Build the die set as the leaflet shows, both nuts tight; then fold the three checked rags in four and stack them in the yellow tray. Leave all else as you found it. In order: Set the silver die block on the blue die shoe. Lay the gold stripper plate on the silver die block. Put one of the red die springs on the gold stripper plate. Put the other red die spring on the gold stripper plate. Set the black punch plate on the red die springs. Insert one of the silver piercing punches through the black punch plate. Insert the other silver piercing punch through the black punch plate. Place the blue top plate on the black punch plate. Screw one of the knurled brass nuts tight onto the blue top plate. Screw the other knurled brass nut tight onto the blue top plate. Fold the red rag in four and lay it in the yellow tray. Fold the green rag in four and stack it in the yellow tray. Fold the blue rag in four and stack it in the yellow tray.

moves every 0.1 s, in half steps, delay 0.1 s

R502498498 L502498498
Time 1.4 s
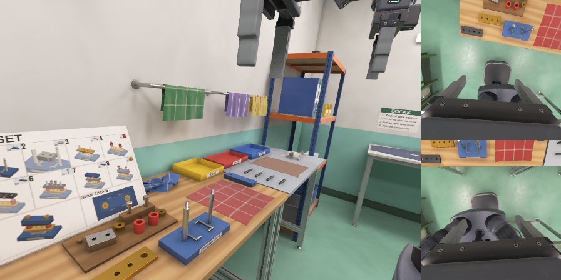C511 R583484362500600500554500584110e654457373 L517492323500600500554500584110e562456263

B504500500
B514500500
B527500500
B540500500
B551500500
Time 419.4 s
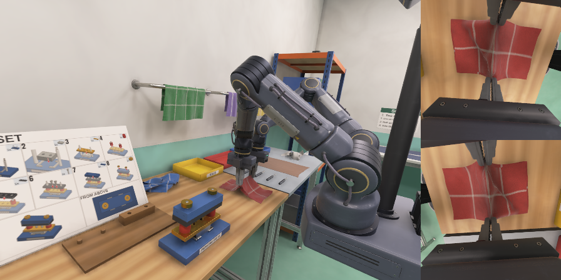C511 R557591487497600496419500559003e618484510 L539591462503600503581499442003e528488396

hold
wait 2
R502486500500500504500 L502488498502500502500
R502472500502500506500 L502472498504500504500
R502456500506500508500 L502456498508502506500
R502446500506500508500 L500446498508502508500
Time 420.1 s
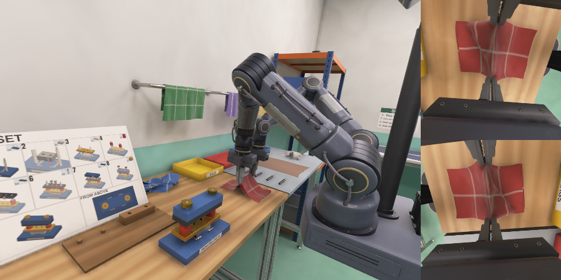C511 R557587487494600497419497559003e621481509 L539587462501600506581502442003e530484394

R496438504507500512500 L494438504509500510500
R489438511509500514500 L488438509511500513500
R475440521509500516500 L473440519513502515500
R465448528509500516500 L463446526513502515500
R456458536511500515500 L454456534511500515500e502496494
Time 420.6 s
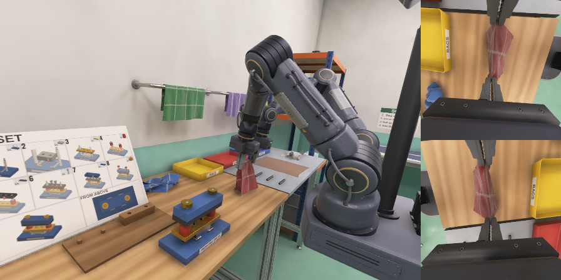C511 R553571490481598504421482558003e630473504 L535571465490598516579518442002e536476387

R452462540511502517500 L450466538511502517500
R450468542511502517500 L446470539513502517500
R450470540511500517500 L448472539513502515500
R448472541513500515500 L446474539511500515500
R446474543513502517500e484510507 L444476541511500515500
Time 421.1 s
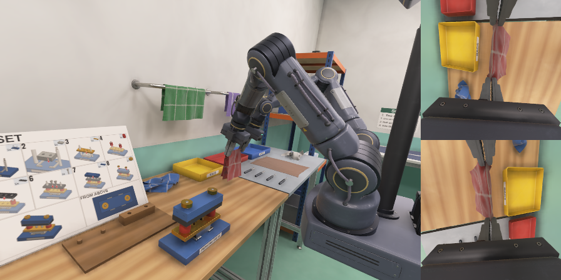C511 R540562501468594513425466556003e628473504 L521562476478594528575534444002e535476388

R446480545511502517500 L444478543511500517500
R446484547511502517500 L444484543513502517500
R448488547513500517500 L444490545513502517500
R446494547513500517500 L442492545511500517500
R445498549513500517500 L444498545511498517500e486526531
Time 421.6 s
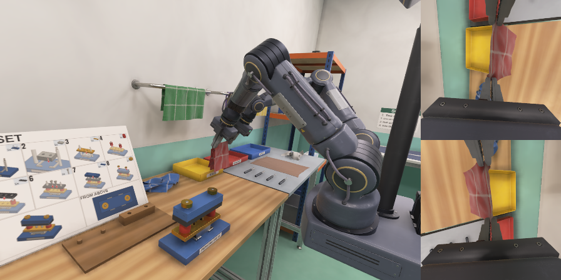C511 R525558513455586523431450552003e623477505 L506558488466586538569550447002e534479394

R450500548511500515500 L448500545511498515500
R454498542511500513500 L452500540511500515500
R462500536509502512500 L460500534509500512500
R473500525507502510500 L471502523505500510500
R483500517506500506500 L481500515504500506500
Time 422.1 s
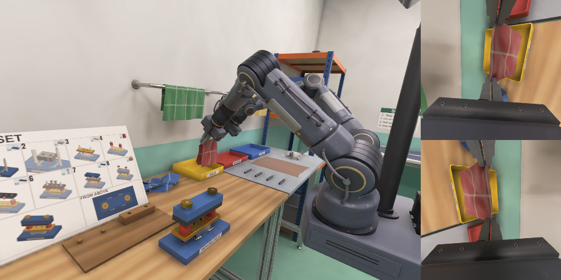C511 R512558524445578530438438548003e617481506 L494558499456578545562562453002e532484401

R492500510 L490500505
L496500500502500502500
R502498500
hold
hold
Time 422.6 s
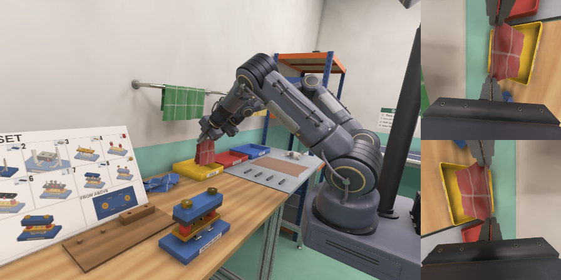C511 R511558525444576532439436546003e616482506 L492558501455576546561564453002e532485401

hold
hold
R496502506502500502500 L492502504502498502500
R485506511504500504500 L483508511504498504500
R475512519506502508500 L473514517504500508500
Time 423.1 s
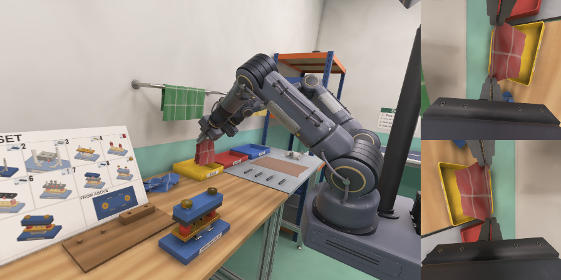C511 R508558527442575533440434545003e615483506 L490559503453574547560566455002e531486403

R469516524507502510500 L467516522505500510500
R463518528509500510500 L461518526507498512500
R462520530509500510500 L461520528507498512500
R462524530509500512500e466536502 L461524528507500510500
R462524530509500512500 L461526526509500510500
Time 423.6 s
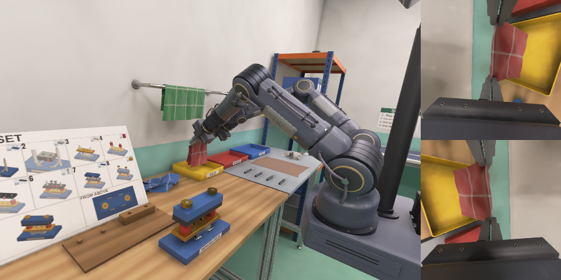C511 R499564534436567538447426541003e607489506 L480563510447567551554574459002e530493410

R462524530509500510500 L461526526509500512500
R462520530509502510500 L461524526507500512500
R467516528507502510500 L463518524507500510500
R471512525507500510500 L467514520508498508500e493538522
R479506517506500508500 L477508515506498508500e493532518
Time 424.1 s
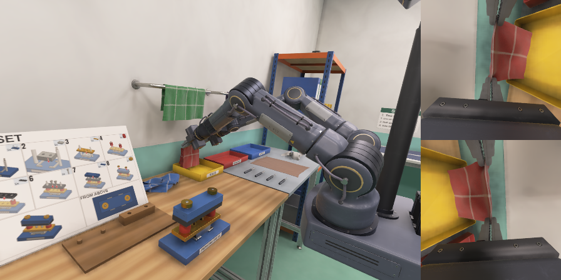C511 R488569542430557542454418535003e599498505 L470569518440558556546581465002e529501417

R487504511504500504500 L486506507
L492502502
hold
hold
L500502496500500502500
